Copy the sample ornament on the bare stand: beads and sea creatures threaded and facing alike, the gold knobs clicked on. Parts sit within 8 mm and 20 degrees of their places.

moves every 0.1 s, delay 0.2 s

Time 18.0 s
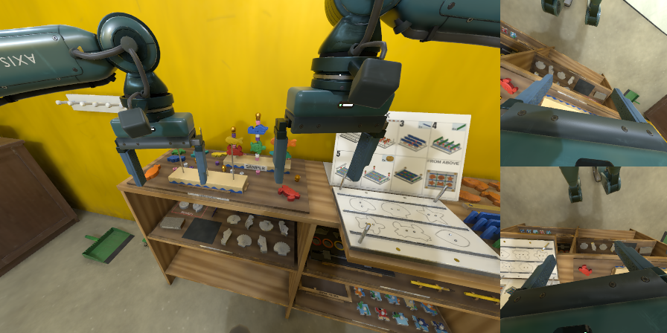C531 R527541304500600500400500495110e597499284 L462551317500600500400500494110e397509281

hold
R503500503500502502500 L496499502500498498500
R507499509499505505500 L491497505500495495500
R512498516497509509500 L485494508499490490500
R516497521496514513500 L479492511497485486500
R518497524493519518500 L476491513495481481500
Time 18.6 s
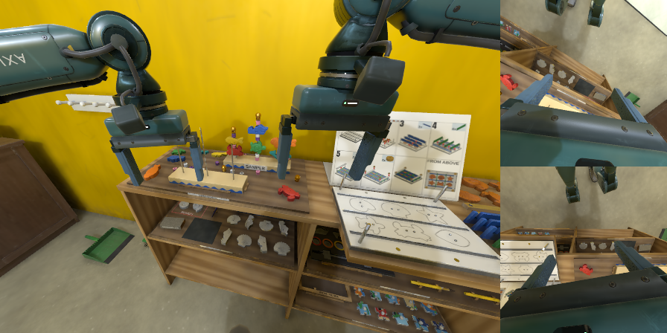C531 R528540307495600499400495499110e599500283 L459551319505600500401505489110e395510280

R519496525491522521500 L476491514494478478500
R518496525489523521500 L477490513491477477500
R517496523487522521500e521521489 L479490512489477477500
R516495522484522522500 L480489512487478477500
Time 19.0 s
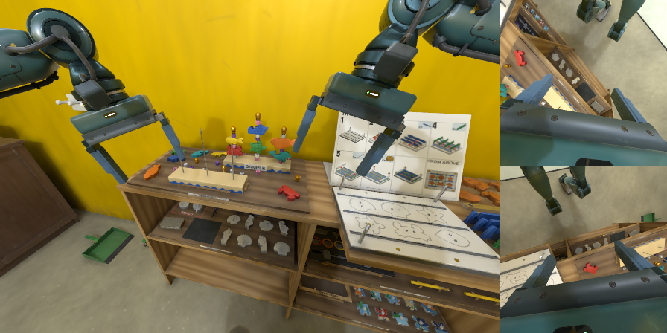C531 R536539316468594493409471529110e610509280 L450547324533594498413530460110e385518273

R516494522482521522500 L480489512485479477500
R516494522481519521500 L479489511483481477500
R516494522480518520500 L479489511482482477500e492511491
R516493522478516520500 L479488512480483478500
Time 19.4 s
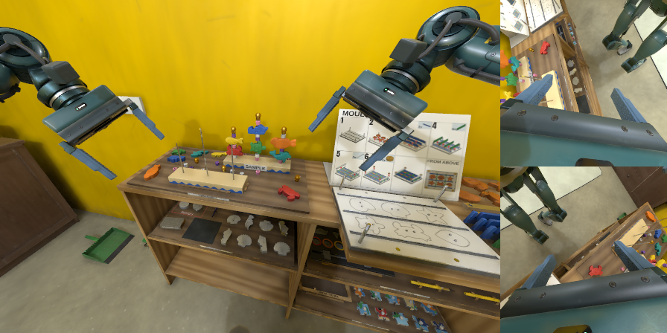C531 R543537326437577487435458563110e618519277 L441542329564577496444543429110e378525267

R517493522476515520500 L478487512479485478500
R519493524475513519500 L476487513478487477500
R520492525475511519500e497509509 L474486513477489477500
R520492525476508518500 L473486513478492479500
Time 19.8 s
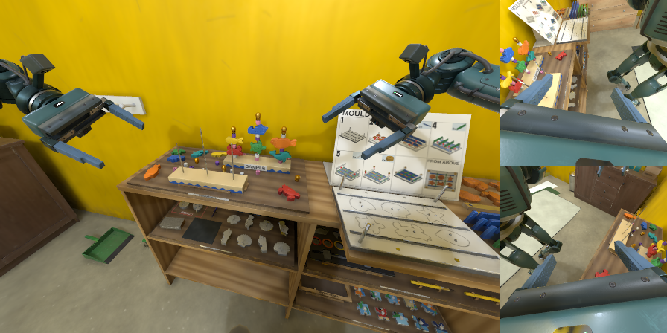C531 R550534335415550483464469588110e620526277 L431537334586551495476532408110e375530264

R521493524479506515500 L473487513480494482500
R518495521484504511500 L477490512485496487500
R513496515489502508500 L483492509490498491500
R507498509494501504500 L490495505494499495500
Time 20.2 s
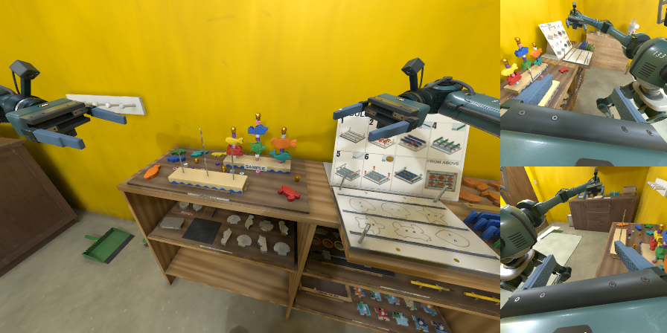C531 R559531346404522481479494598110e618530282 L420532339597522495494507400110e376534268

hold
hold
hold
R501500500
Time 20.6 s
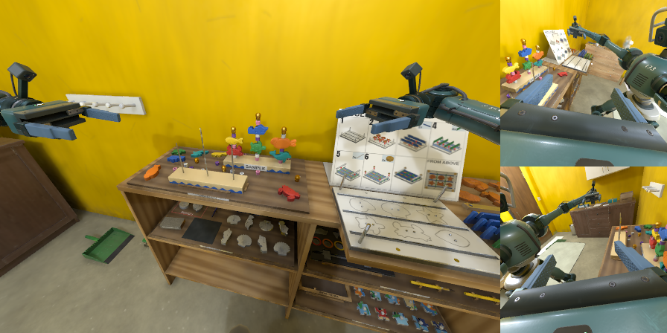C531 R561530349403516481481500598110e615531286 L416530341599516495495500400110e378535271

hold
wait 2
B501501499
B503505497
B507509494
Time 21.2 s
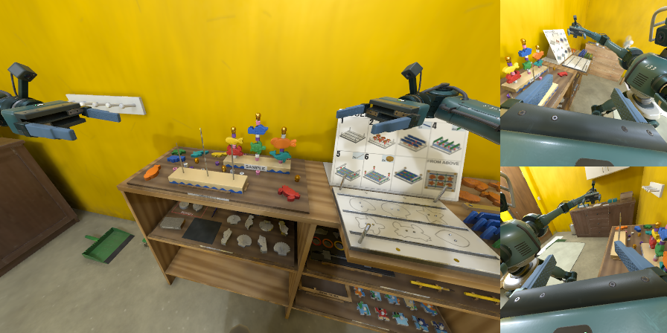C531 R561530349403516481481500598110e615531285 L416530341599516495495500400110e378535271

B510514491
B514519488
B517524486
B520527483
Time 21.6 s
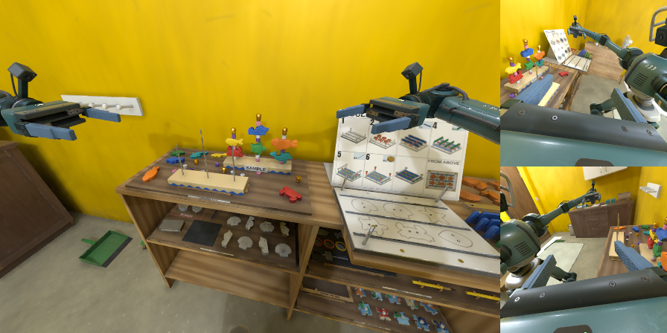C531 R561530349403516481481500598110e616531285 L416530341599516495495500400110e379535270

B522530481
L500500500 B524532479
B525535478
B527536477
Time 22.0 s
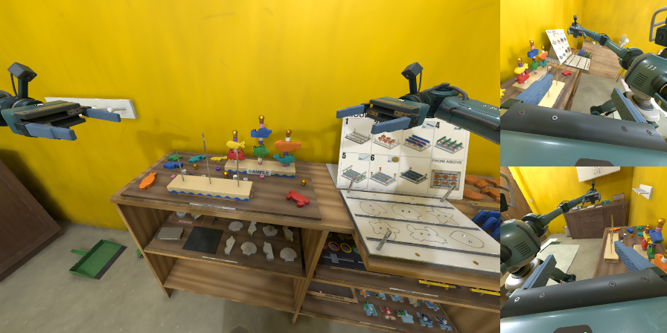C531 R561530349403516481481500598110e617531285 L416530341599516495495500400110e380535269

B528538476
B528538476
B528538476
B528537476
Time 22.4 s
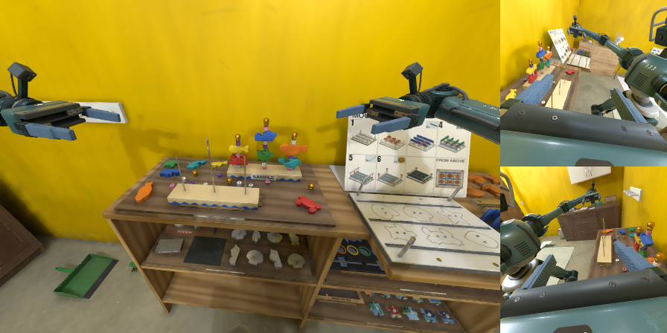C531 R561530349403516481481500598110e617531285 L416530341599516495495500400110e380535269

B527536477
B525534478
B523532480
B521529482
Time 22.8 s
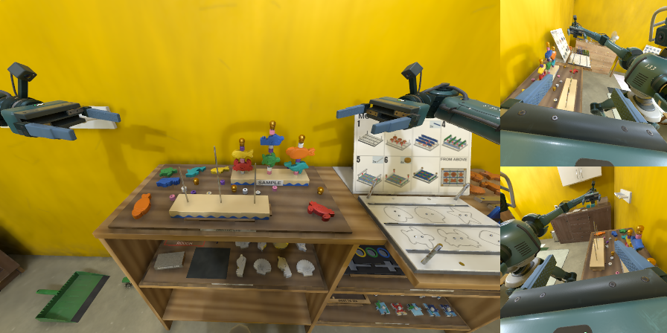C531 R561530349403516481481500598110e617531285 L416530341599516495495500400110e380535269

B519525484
B516521486
B512517489
B509513492
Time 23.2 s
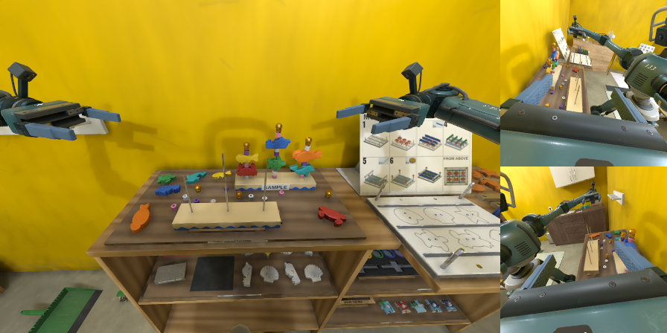C531 R561530349403516481481500598110e616531285 L416530341599516495495500400110e379535270

B505508495
hold
hold
hold
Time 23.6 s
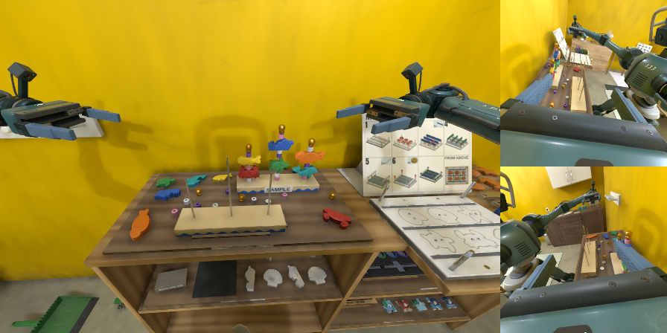C531 R561530349403516481481500598110e616531285 L416530341599516495495500400110e379535271

hold
hold
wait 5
L504507501500499501460
L509514503499498503460
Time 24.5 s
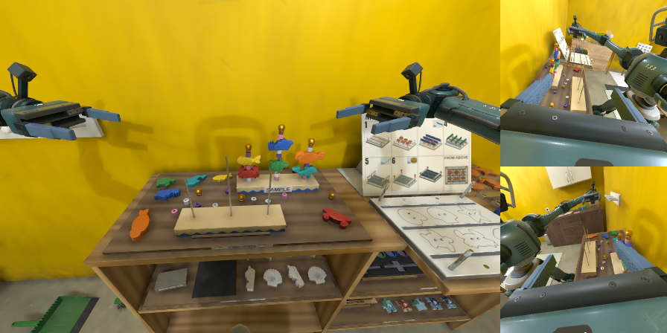C531 R561530349403516481481500598110e615531285 L416530341599516495495500400110e378535271

L514524506499497505460
L518531508499495508460
L522539509498493511460
L524543510497491513460
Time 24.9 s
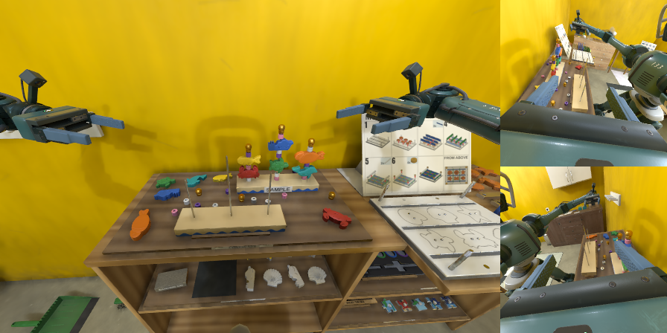C531 R561530349403516481481500598110e615531285 L420536342598520498498499400086e377536270

L525545511497489515464
L525546512497488516500e497497494
L524546511497488517500
L524545511498488516500
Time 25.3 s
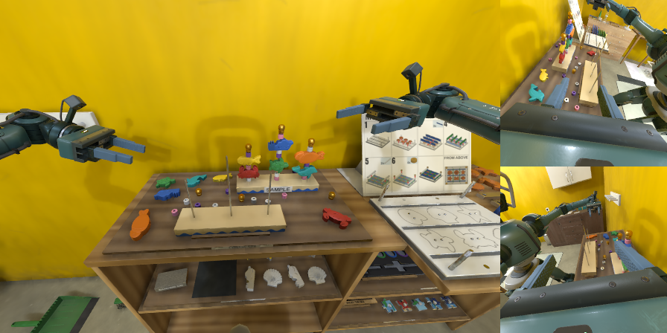C531 R561530349403516481481500598110e615531285 L428551346594534506508496400054e375538267

L524545511498488515500
L523544511498488513500
L521538510499490511500
L517532508500493508500e507495510
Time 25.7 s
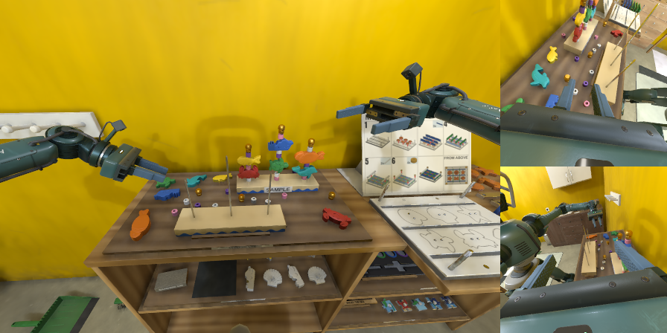C531 R561530349403516481481500598110e615531285 L440573351579558521528497404032e375537267

L513523505500496505500e507495510
L509516504499497503500e505498507
L505508502
hold
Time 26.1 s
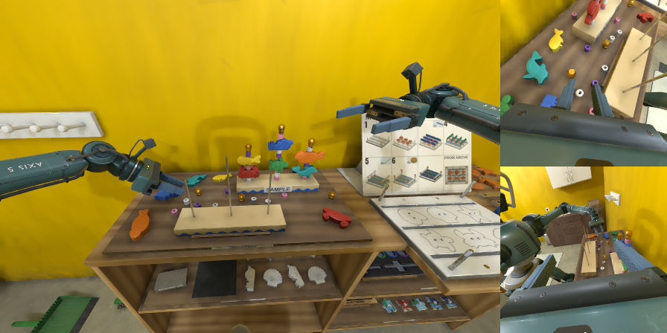C531 R561530349403516481481500598110e615531285 L447586355568567528538500408032e378536271

hold
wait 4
L499507500
L498515500501500500500
L499520500
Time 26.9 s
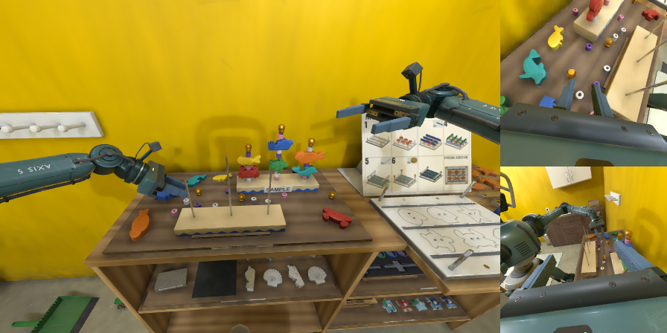C531 R561530349403516481481500598110e615531285 L448589355567568529540500408032e379536273

L500520501
L500517500
L500512500
L500506500
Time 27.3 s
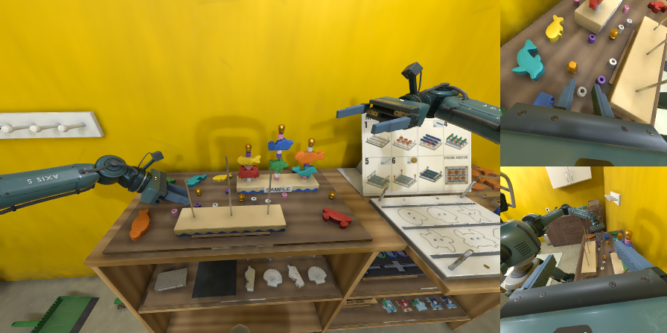C531 R561530349403516481481500598110e615531285 L448597355567568529540500408032e379539273

L500503500
hold
hold
L500500500500500500497
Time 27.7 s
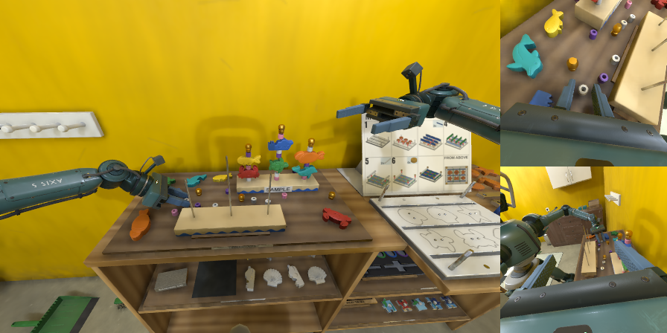C531 R561530349403516481481500598110e615531285 L448599355567568529540500408032e379541274

hold
L500500500500500500497
hold
L500500500500500500497
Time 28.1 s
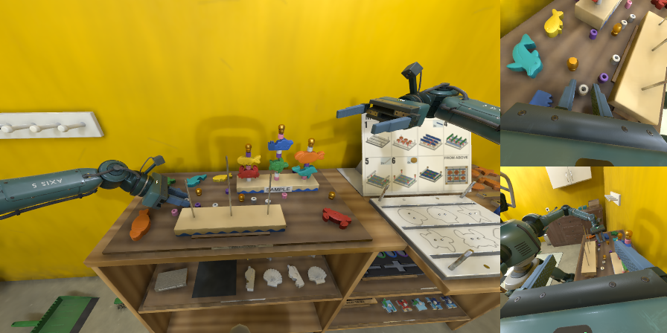C531 R561530349403516481481500598110e615531285 L448599355567568529540500408026e379541274

hold
L500500500500500500497
hold
L500500500500500500497
